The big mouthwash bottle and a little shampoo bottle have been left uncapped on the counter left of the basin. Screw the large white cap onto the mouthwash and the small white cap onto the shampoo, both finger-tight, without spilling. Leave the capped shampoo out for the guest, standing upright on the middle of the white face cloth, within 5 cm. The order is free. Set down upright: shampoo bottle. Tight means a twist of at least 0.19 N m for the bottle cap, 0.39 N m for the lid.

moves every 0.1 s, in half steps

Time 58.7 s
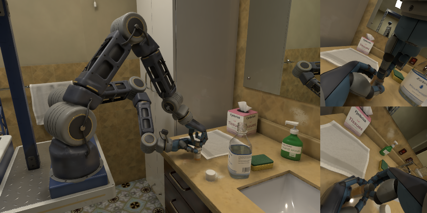C517 R539613471500600500600500493013t511526604i520552605m504552605r492535547e474497454 L539622471580521444443500418021t513478604i521445605m505444605r491463547e466566537

R500498500500550500500r499501500
R498498496500550500500 Lt502471488i497515494
R497500497500532500500t509528487
hold
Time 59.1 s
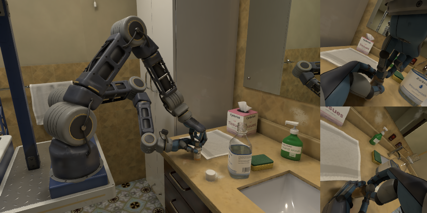C517 R539613471500600500593500462012t506527603i520550605m504552605r491536547e474499456 L539622471580521444443500418021t513478604i521446605m505444605r491463547e466566537

R497498497
R497498497500502500500
Rt512528487
hold
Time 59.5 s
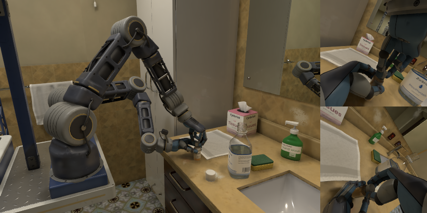C517 R539613471500600500592500461012t507526603i520550605m504552605r491536547e474499456 L539622471580521444442500418021t512478604i520446605m505444605r491463547e466566537

R497498499500502500500
R497498499500512500500t513529486
R497500499500522500500
R499498498500526500500
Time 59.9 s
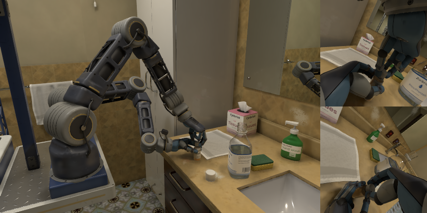C517 R539613471500600500589500454012t509526604i520549605m504553605r491536547e475500456 L539622471580521444442500418021t512478604i520446605m505444605r491463547e466566537

R498498496500524500500
R498500496501516502500
hold
R497498499500502500500t513529486m500483492
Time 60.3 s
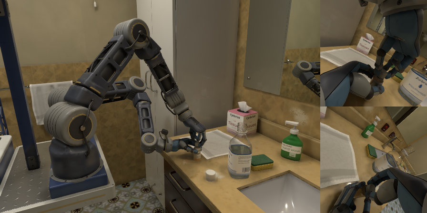C517 R539613471500600500583500444012t509526604i520549605m504553606r491536547e476501456 L539622470580521443442500418021t512478604i520446605m505444605r491463547e466566537

hold
R497500497500504500500
R498498496500518500500
R498498496500530500500
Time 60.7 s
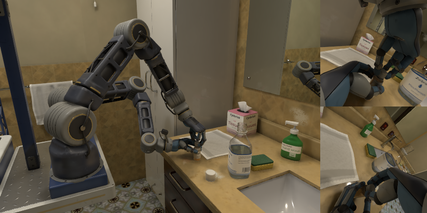C517 R539613471500600500580500440012t510526604i520549605m503553606r491536547e477501457 L539622470580521443442500419021t512478604i520446605m505444605r491463547e466566537

R497500497500524500500
Lt504472489i497515495m500515493
Rt501529486m501489494 Lt503479491i497514495m500512494
hold
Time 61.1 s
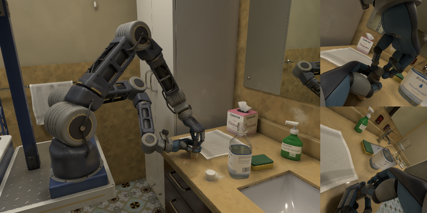C517 R538613471500600501573501432010t522526604i519550605m503547604r491536547e477502457 L539622470580521444442500418007t513470602i519450604m505451603r491463547e467566537

Rt497522491i498488495m501493496 Lt502480492m499510495
Rt499508498i500496499m500497499 Lt502481493i500511496m499509496
Rt500499500i500501500m499500500 Lt502482493m499508496
Rt501498500i500504500m499502500 Lt502484494i499510497m500507496
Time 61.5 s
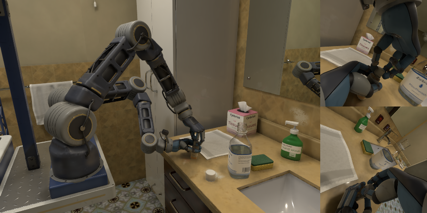C517 R538613471500600500573501432013t521523604i519550605m503548605r491536547e478502457 L539622470580521444442500418007t512471603i519451604m505452604r491463547e467566537

Rt501497500i500506500m499505500 Lt502486495i498509497m500506497
Rt496492499i500512500m501513500r500499504 Lt501488496i499508497m500505497
R501498497t492492500m502512501r501498505 Lt501489497i499507498m500504498
Rt490494500i501506500r501498505 Lt501490497
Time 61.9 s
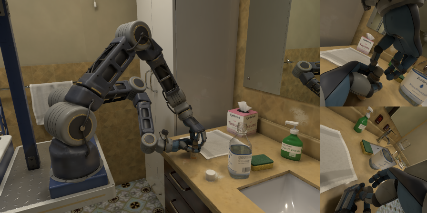C517 R539613471500600500573500432033t519514604i519560605m503559605r491534550e478502457 L539622471580521444443500418006t513471603i519452603m505452603r491463547e467566537

Rt490498500r500499504 Lt501489497m500504499
Rt492500499m501502500r500500503
Rt494502499 Lt500490497i500505499
Rt497503500 Lt500491498m500503499
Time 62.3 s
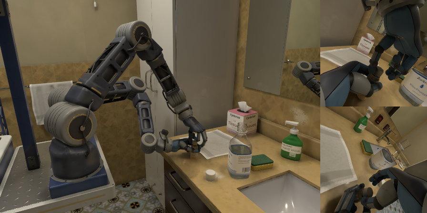C517 R539613471500600500573500432039t509511604i520562605m505562605r492534555e478502457 L539622471580521444443500418005t513470603i519452604m506453604r491463547e467566537

Rt499504500r500500501 Lt500493498i500504499m500502499
Lt500495499m500501500
Rt501504500 Lt500497499i500502499m500499500
Rt502505500 Lt500498499i500501499
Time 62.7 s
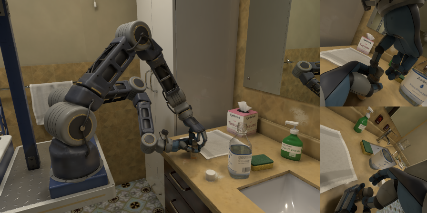C517 R539613471500600500573500432037t509513604i520562605m505563605r492534555e478502457 L539622471580521444443500418007t512472604i519452604m506452604r491463547e467566537

Rt503505500 Lt500499500i500501500m500499500r500501501
Lt500497499r500501502
Rt503504500 Lt501493498i499503499m499501499r500501501
Rt503504500
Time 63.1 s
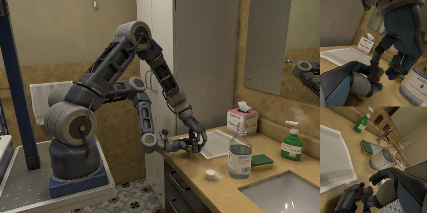C517 R539613471500600500573500432036t511514604i520562605m505563605r492534556e478502457 L539622471580521444443500418008t512472604i519451605m506451604r491464548e467566537

Lt500494499i499504499m500502500r500500499
Rt502500500i500505500m500504500 Lt500496499i500503499m500502500
R497498499t502499500 Lt500499500i500501500m500501500r500499500
R494496500 Lt500501500i500499500m500498500r500500501
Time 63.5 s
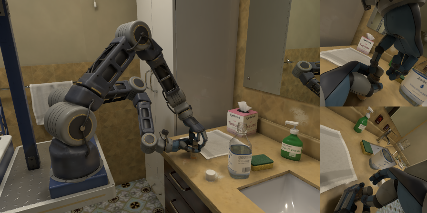C517 R538613471500600500573500432040t512513604i520565605m505566605r492534556e478502457 L539622471580521444443500418008t513472604i519451604m505452604r491464547e467566537

R490496502t502499500i500501500 Lt500503500i500497500m500496500
R491496504 Lt500505500i500495500m500494500
R491496504t499499500 Lt500517500i500483500m500483500r500501503
R490496502 Lt500515501i500484501m500484501r500501504
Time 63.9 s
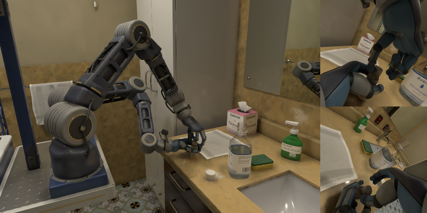C517 R537613471500600500573500432042t514513604i520567605m505567605r492534556e477501457 L539622471580521444443500418022t513478604i519443605m505444605r491464549e466566537

R490496502 Lr500501505
R491496504 Lm500495500r500501504
L494496500t500502500m500498500r500501503
R497498499 L489496505
